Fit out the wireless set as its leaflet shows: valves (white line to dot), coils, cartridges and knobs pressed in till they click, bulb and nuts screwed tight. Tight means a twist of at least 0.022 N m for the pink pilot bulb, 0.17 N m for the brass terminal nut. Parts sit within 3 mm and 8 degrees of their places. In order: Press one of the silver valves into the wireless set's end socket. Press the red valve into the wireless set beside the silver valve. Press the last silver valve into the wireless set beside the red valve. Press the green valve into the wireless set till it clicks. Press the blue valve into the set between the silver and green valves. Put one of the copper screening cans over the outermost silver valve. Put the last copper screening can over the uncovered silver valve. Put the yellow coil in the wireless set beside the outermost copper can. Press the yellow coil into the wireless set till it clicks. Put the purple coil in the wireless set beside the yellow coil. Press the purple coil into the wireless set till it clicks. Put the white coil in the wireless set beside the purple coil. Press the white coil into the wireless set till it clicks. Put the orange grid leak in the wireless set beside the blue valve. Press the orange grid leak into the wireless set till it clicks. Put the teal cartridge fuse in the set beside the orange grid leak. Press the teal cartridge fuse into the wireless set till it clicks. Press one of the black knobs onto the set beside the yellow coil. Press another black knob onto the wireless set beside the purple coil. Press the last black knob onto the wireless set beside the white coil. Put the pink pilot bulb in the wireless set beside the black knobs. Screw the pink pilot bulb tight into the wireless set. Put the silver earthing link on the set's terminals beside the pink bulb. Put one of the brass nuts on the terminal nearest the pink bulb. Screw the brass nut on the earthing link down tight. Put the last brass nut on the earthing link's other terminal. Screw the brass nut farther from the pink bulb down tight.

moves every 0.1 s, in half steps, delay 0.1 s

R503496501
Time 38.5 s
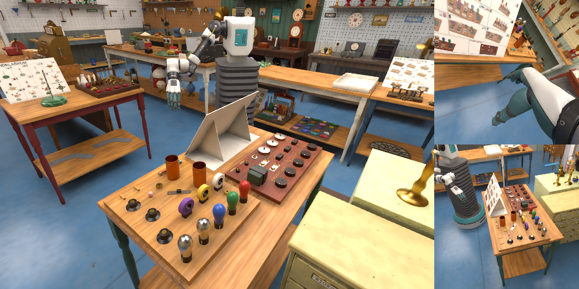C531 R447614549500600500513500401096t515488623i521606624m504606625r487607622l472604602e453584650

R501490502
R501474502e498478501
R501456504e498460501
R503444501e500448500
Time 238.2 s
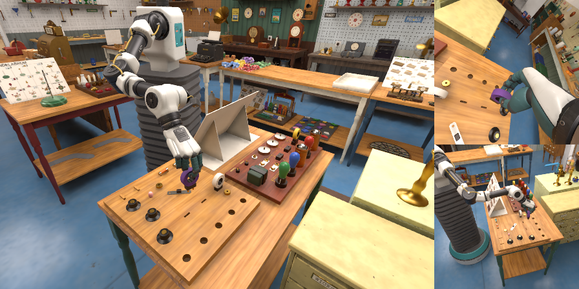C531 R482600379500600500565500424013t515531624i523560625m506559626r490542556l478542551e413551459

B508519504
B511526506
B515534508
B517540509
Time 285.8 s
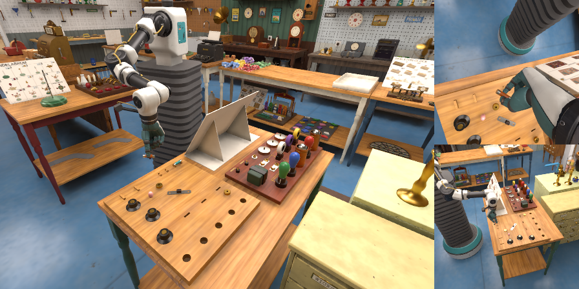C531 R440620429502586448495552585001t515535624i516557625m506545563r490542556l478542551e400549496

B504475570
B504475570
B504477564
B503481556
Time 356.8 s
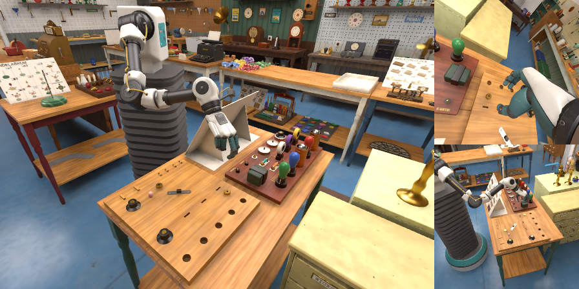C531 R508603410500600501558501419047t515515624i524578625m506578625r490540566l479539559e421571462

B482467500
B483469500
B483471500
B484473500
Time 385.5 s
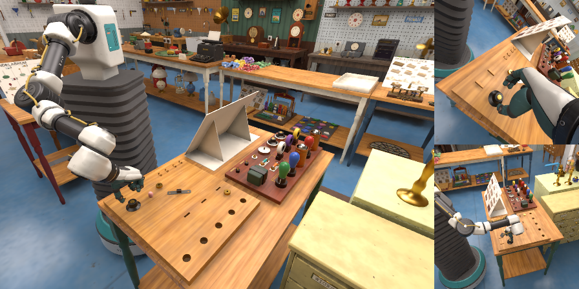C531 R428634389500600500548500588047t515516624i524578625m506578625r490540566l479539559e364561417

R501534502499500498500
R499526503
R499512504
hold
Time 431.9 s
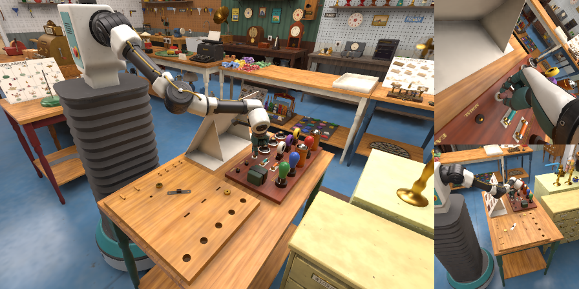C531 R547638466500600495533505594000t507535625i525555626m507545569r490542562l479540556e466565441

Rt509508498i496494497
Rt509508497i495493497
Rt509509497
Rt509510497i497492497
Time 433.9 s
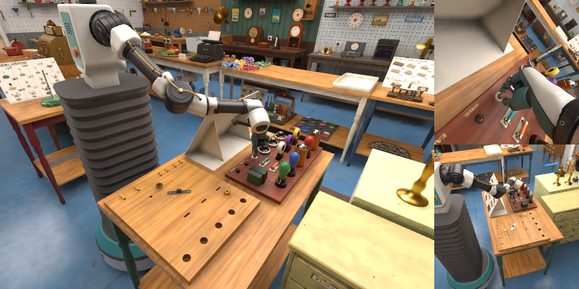C531 R547638466500600495533505594001t507534625i525555626m507545569r490542562l479540556e466565441

Rt509508498i495494497
Rt510509497
Rt509510497i495492497
Rt508511496
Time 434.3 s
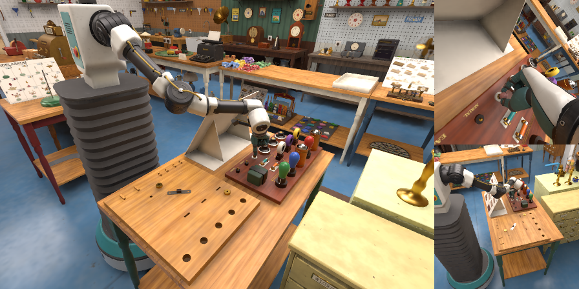C531 R547638466500600495533505594004t512532625i520558626m507545569r490542562l479540556e466565441

Rt507511496
Rt503501499i499500499
Rt502498500i499503500
Rt501497500i499505500
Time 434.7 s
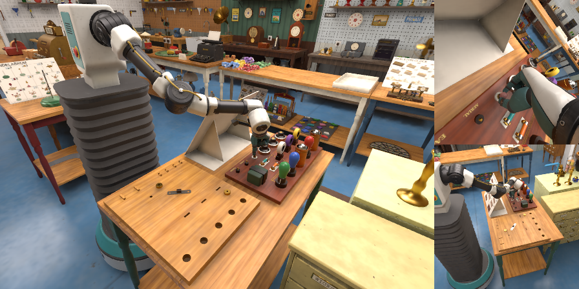C531 R547639467499600495533505594007t517530625i516559626m507545569r490542562l479540556e466565441

Rt498497500i501503500
Rt493499500i507501500
R498496501t488503500i511497500
Rt488506500i511495500
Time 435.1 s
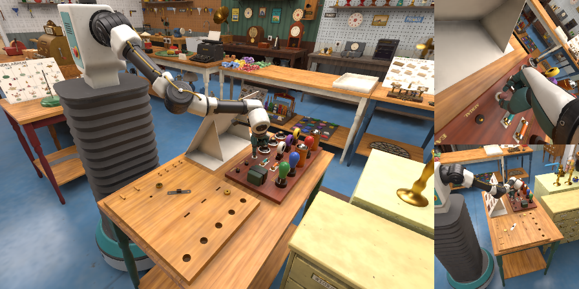C531 R547639466499600495533505594011t513528625i521562626m507545569r490542562l479540556e466565441

Rt494507499i506494499
Rt501508499i500492498
Rt506510499i495490498
Rt508510499i495490498
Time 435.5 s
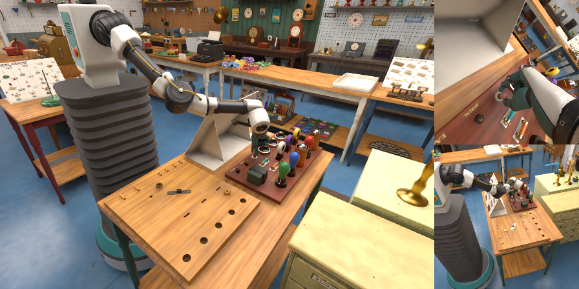C531 R547639466500600494533505594000t505535624i528554625m507545569r490542562l479540556e466565442

Rt509507499i496494498
hold
Rt509507498i495495497
Rt509507498i495494497
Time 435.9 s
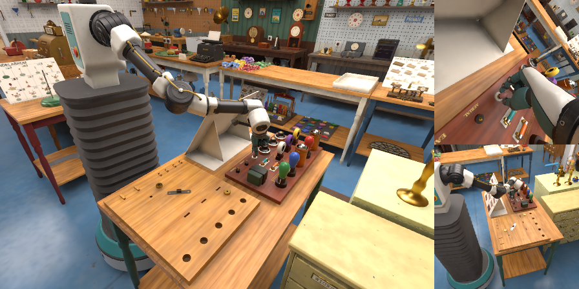C531 R547638466500600495533505594000t507535625i525554625m507545569r490542562l479540556e466565441

Rt510508497i495493497
Rt510509497i496493497
Ri496492497
Rt507511497
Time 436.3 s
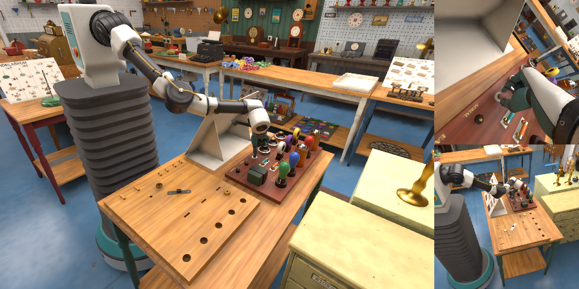C531 R548639467500600495533505594005t513531625i519558626m507545569r490542562l479540556e466565442

Rt506512497
Rt502500499i499502500
Rt502497499i499505500
Rt500497500i500504500
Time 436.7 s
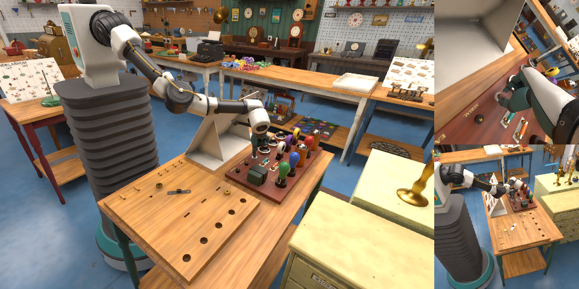C531 R547639466500600495533505594007t517530625i516560626m507545569r490542562l479540556e466565442

R496496501t495498500i504502500
Rt489501500i509499500
Rt487505500i512496500
Rt491506500i509494500
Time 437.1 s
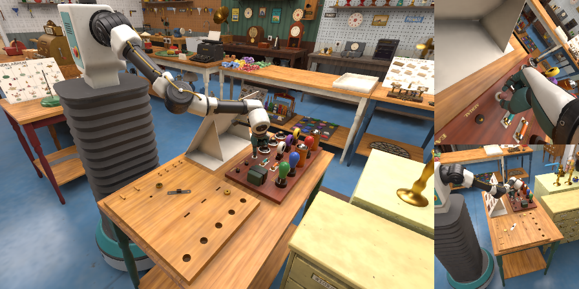C531 R547639466499600495533505594009t510529624i523562626m507545569r490542562l479540556e466565442

Rt498507499i502493499
Rt505509499i497491498
Rt508510498i494490497
Rt509507499i496494498
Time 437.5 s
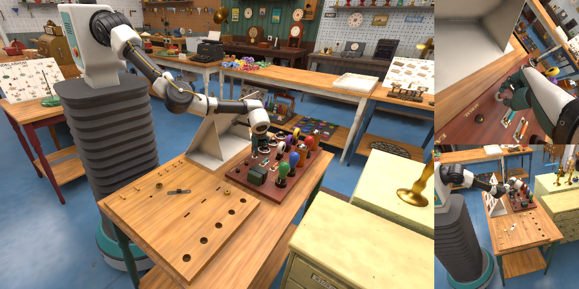C531 R547639466500600494533505594000t505535624i527553625m507545569r490542562l479540556e466565442

Ri496494498
Rt509507499
Rt509508498i496494497
Rt509508498i495493497
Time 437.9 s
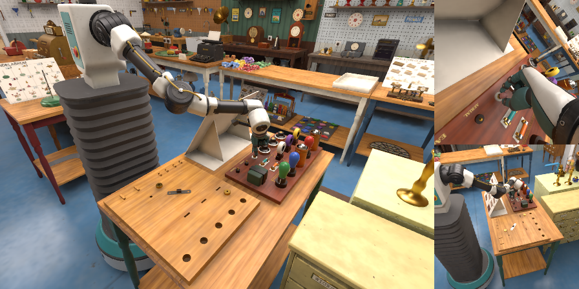C531 R547639466500600495533505594001t508534625i524555626m507545569r490542562l479540556e466565442

Rt509509497
Rt509510497i496492497
Rt509511496i497491496
hold
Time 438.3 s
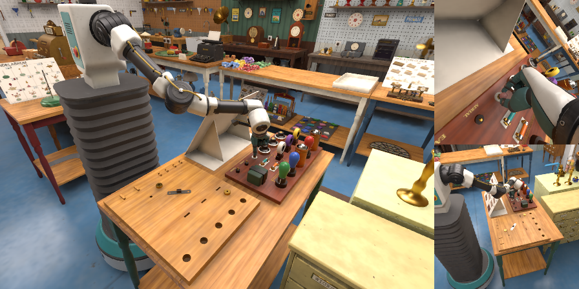C531 R547639467500600495533505594005t514531625i518558626m507545569r490542562l479540556e466565442

Rt503501499i498501500
Rt501497500i499504500
Rt501497500i500504500
Rt497498500i502503500
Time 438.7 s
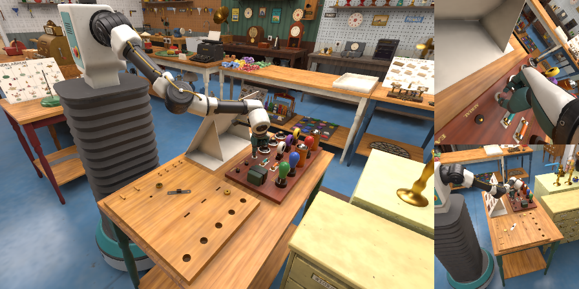C531 R547639467499600495533505594009t518529625i515561626m507545569r490542562l479540556e466565442

Rt492500500i508501500
Rt487503500i511497500
Rt489506500i511495500
Rt495507499i505494499
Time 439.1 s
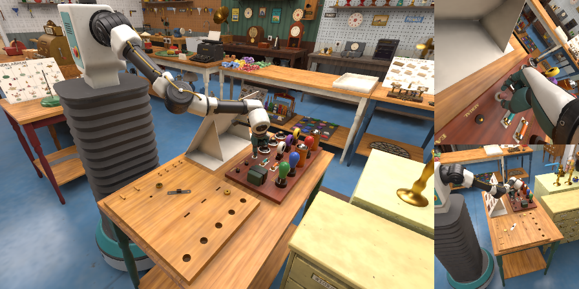C531 R547639466499600495533505594008t507530625i526561626m507545569r490542562l479540556e466565442

Rt502509499i498492498
Rt507510499i494490498
R496496501t509507499
hold
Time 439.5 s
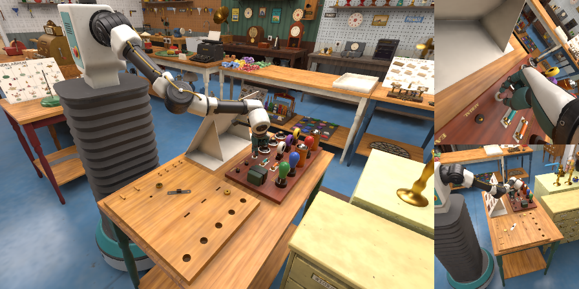C531 R547639466500600495533505594000t506536625i526554625m507545569r490542562l479540556e466565442

Rt509507498i497494497
Ri496494497
Rt509508498i495494497
Rt509509497
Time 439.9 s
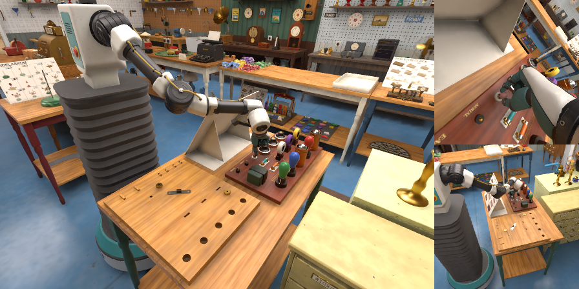C531 R547639466499600495533505594002t508533625i523556626m507545569r490542562l479540556e466565442

Rt509510497i496492497
Rt509510497i497491497
Rt508511497
Rt504501499i498500499
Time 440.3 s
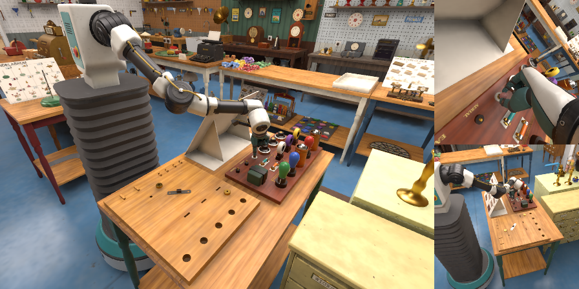C531 R547639467500600495533505594005t515531625i517558626m507545569r490542562l479540556e466565442

Rt503499499i499503499
Rt502497500i499505500
Rt500497500i501503500
Rt494498500i505501500
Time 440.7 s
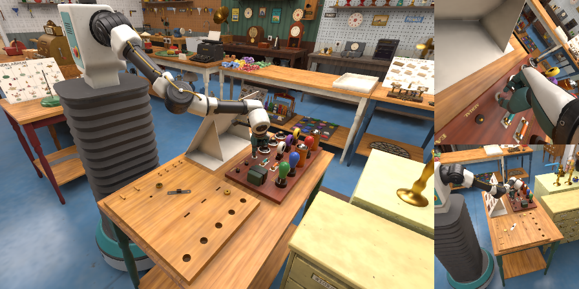C531 R547639466499600495533505594009t518529624i516562625m507545569r490542562l479540556e466565442

Rt489502500i510498500
Rt487505500i511495500
Rt492507500i507494500
Rt499508499i501493499
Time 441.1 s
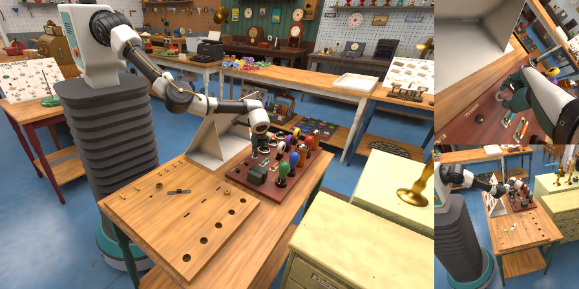C531 R547639466499600495533505594006t505531625i528559626m507545569r490542562l479540556e466565442

Rt506510499i496491498
Rt508510498i494490497
Rt509507499i496494498
hold
